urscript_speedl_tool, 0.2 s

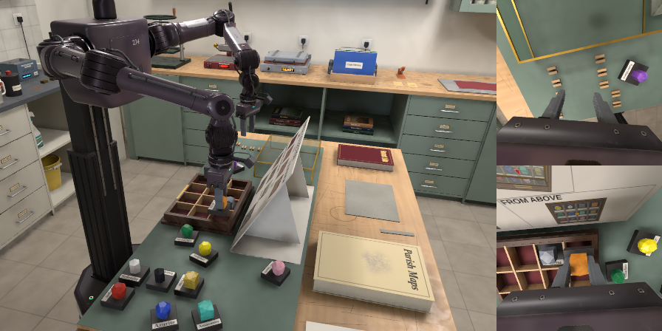R -66 577 908, 0 100 0, -24 0 -97, 27. L 9 551 1404, 0 100 0, -54 0 -84, 50. Base. Camera 673, 1 45 89, 100 -2 0

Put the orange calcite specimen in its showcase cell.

speedl(in_tool([0.019, -0.004, 0.005, 0.00, 0.00, 0.00]), a=5) # right
rq_move(255) # right
speedl(in_tool([-0.003, 0.000, -0.001, 0.00, 0.00, 0.00]), a=5) # left
rq_move(138) # left
set_base([0.000, 0.000, 0.00])
